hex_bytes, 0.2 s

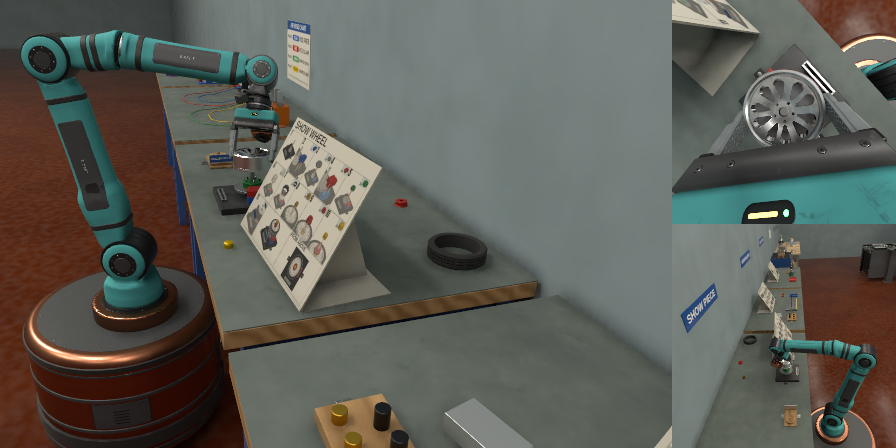R -212 403 1373, -9 91 -41, -98 0 20, 101. Base. Camera 535, 2 40 92, 100 -4 0

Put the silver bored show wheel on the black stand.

79F7FC8BD80080080033D800800800
